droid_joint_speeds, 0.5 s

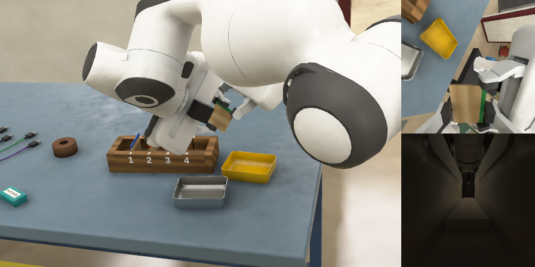R joints 48 1 -13 128 85 8 -92, 593 -60 227, 54 55 -63, 71 -70 0, 70. L joints 12 38 16 73 40 91 -26, 611 -42 214, -57 -57 -59, -42 -42 81, 44. Camera 282 865 665, 33 -83 -45, -94 -33 -10

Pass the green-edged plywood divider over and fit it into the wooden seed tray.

[0.00, 0.00, 0.00, 0.00, -0.01, 0.00, 0.00, 0.26, 0.00, 0.00, 0.00, 0.00, 0.00, 0.00, 0.00, 0.29]
